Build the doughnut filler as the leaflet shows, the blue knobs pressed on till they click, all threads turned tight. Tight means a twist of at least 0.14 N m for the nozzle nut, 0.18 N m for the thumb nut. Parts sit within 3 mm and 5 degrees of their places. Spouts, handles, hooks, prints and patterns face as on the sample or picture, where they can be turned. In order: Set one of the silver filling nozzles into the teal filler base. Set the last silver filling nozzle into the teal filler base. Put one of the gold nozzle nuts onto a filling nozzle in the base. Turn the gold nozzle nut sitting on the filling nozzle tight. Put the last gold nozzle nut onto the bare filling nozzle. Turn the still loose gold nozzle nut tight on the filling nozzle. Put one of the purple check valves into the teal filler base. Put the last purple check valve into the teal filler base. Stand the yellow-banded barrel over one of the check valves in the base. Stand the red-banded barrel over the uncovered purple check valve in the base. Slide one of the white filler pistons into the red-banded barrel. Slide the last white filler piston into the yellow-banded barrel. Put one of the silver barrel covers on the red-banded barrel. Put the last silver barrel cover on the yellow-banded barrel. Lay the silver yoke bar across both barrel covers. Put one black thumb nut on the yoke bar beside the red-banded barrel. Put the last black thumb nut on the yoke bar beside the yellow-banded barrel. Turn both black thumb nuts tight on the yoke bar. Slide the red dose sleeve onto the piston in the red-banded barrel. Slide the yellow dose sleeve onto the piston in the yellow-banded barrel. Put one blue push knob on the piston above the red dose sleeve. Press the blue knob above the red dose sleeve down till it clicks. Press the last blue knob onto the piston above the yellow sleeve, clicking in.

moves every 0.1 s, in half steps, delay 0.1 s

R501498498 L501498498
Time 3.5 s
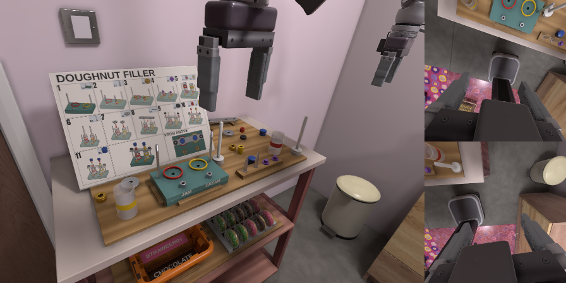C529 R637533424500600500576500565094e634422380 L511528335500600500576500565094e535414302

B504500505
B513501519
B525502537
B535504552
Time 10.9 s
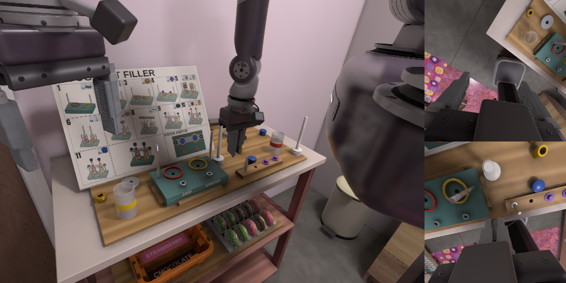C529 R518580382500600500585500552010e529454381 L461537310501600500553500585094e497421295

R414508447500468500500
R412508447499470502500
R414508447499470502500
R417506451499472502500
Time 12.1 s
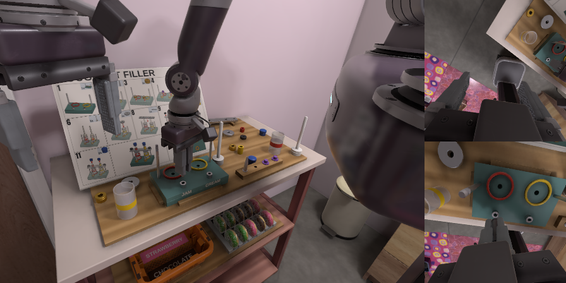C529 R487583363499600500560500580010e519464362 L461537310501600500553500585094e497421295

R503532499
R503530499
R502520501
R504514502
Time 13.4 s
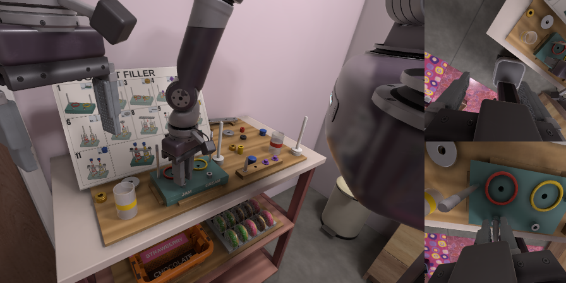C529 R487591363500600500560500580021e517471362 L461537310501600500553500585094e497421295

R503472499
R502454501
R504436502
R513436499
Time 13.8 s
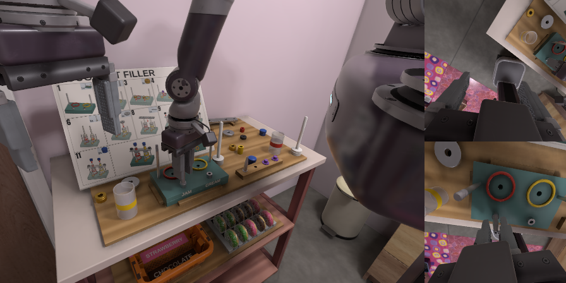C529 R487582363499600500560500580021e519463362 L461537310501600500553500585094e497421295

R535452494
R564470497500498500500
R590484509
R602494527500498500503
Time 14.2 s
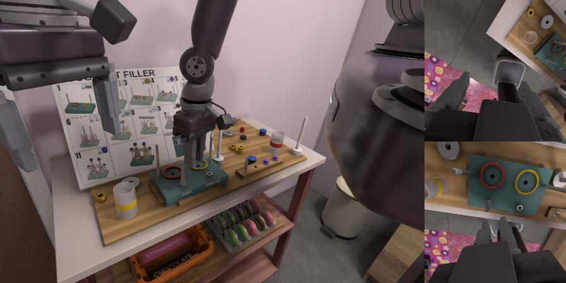C529 R496575362499600500559501581021e522455361 L461537310501600500553500585094e497421295

R600500546499498497500
R588504562499498497500
R580514572501498498500
R576522576500498500500
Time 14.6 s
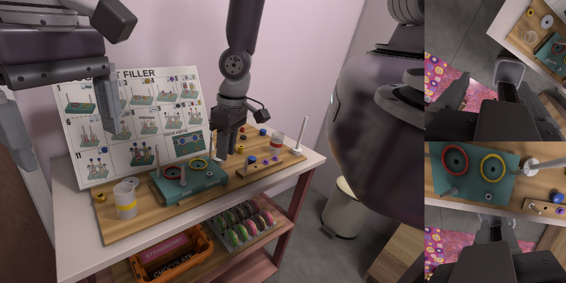C529 R517577375499600500558500582024e529451373 L461537310501600500553500585094e497421295

R574526571500498500500e534522573 Le500498500
R567522562500498500500e538522564
R555518548e532518551
R537512529e521514531 Le500500500
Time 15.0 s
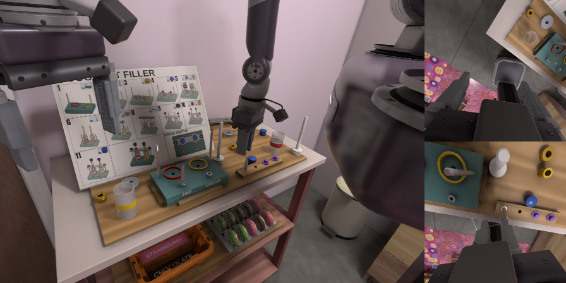C529 R530581387499600500557501582024e533454385 L461537310501600500553500585094e497421295

R519506512
hold
hold
hold
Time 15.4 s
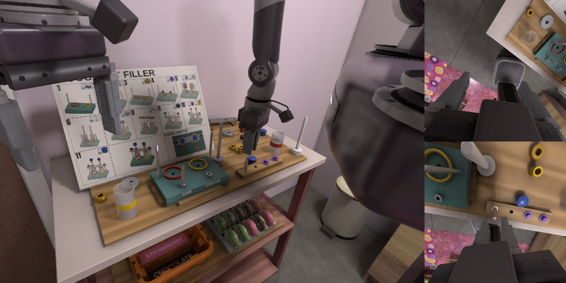C529 R533583390499600500557500582024e536456389 L461537310501600500553500585094e497421295

hold
R500516500
R499536502
R499550502
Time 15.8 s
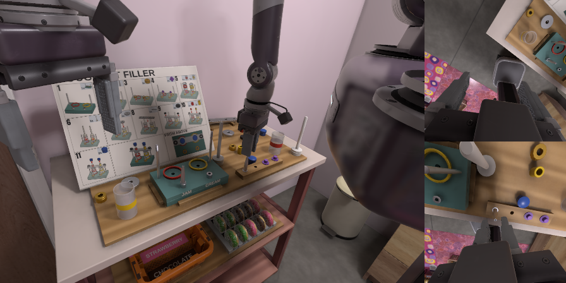C529 R533586390499600500557500582024e535460389 L461537310501600500553500585094e497421295

R502554501
R503550499
R503542499
R503526499
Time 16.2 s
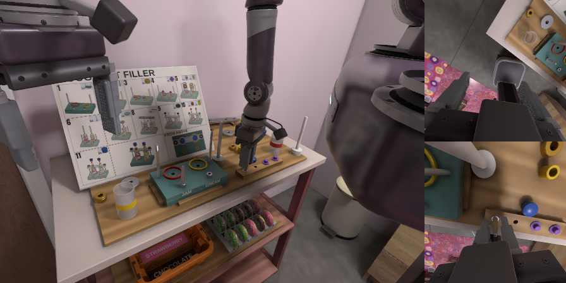C529 R533597391500600500557500582024e533470391 L461537310501600500553500585094e497421295

R503510499
hold
hold
R501500498500500500484
hold
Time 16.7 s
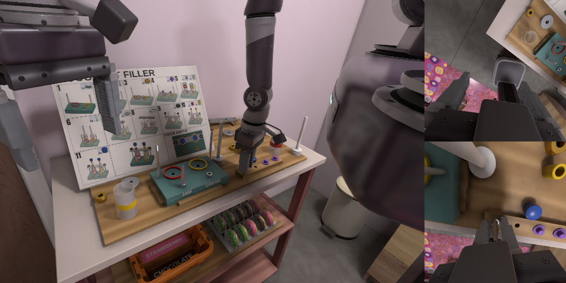C529 R533599390499600500557500582024e533472391 L461537310501600500553500585094e497421295

hold
R502498501
R502490501
R502478501500500500497
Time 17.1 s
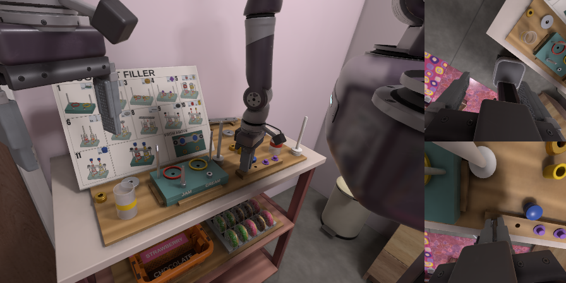C529 R533599390499600500557500582010e533471391 L461537310501600500553500585094e497421295

R492466494500498500500
R472458484
R449454471500498500500
R425456461500496500500e466460448 Le500498500
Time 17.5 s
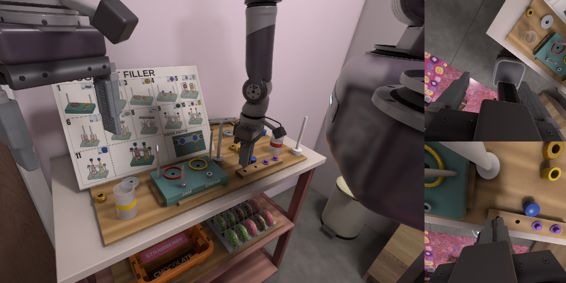C529 R529591388499600500556500583010e531463385 L461537310501600500553500585094e497421295

R417464455500496500500e473474442 Le497498501
R415474454500496500500e483486443 Le497498501
R424480458500496500500
R437488464500496500500
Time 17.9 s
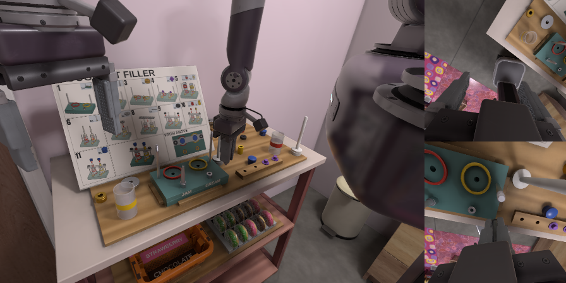C529 R513585380500600500554500584010e528460376 L461537310501600500553500585094e497421296

R458494475
hold
hold
hold
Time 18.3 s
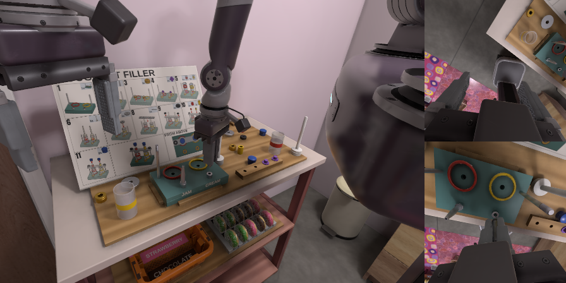C529 R504583374500600501552499585010e525460371 L461537310501600500553500585094e497421296

R502498501
R502508501499500502500
R502526501
R503534499
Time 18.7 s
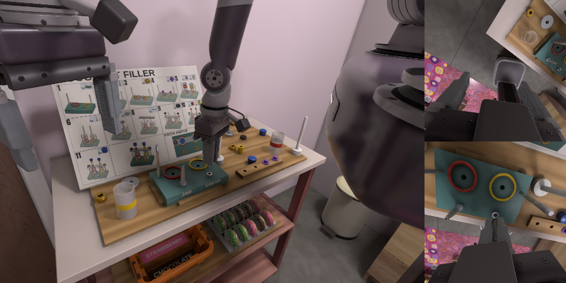C529 R504585375499600500552500585010e525462371 L461537310501600500553500585094e497421296

R502524501
R503514499
R503512499
R502510501
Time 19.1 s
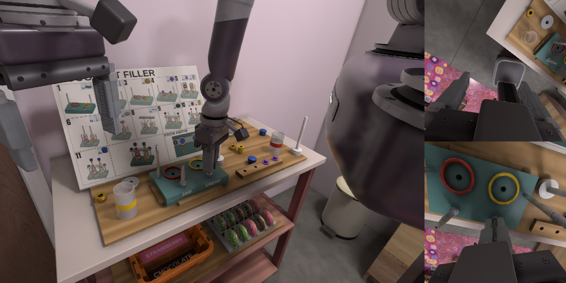C529 R504590374499600500552500585010e524466371 L461537310501600500553500585094e497421296

R502504501
hold
hold
R502500501500500500510
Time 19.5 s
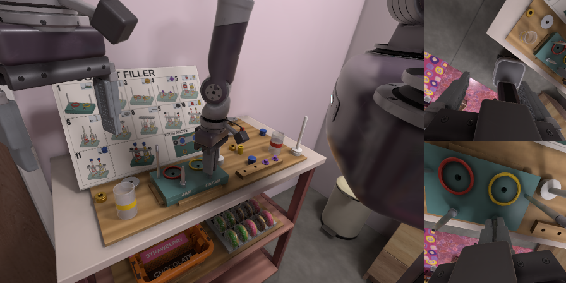C529 R504591374499600500552500585010e523467371 L461537310501600500553500585094e497421296

hold
hold
hold
R503490499 L499508508500500500460
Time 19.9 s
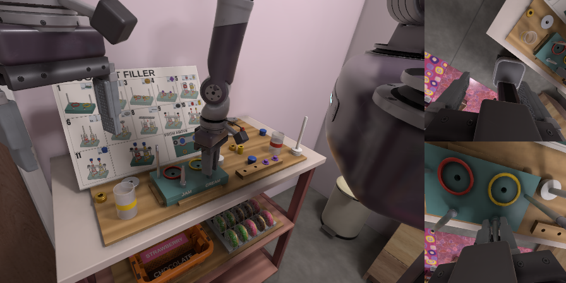C529 R504591375499600500552500585020e523467371 L461537310501600500553500585094e497421296

R503474499 L492528523500500500460
R502454501 L483548539500500500460
R502438501 L475564552500498500486
R507438509 L472574560
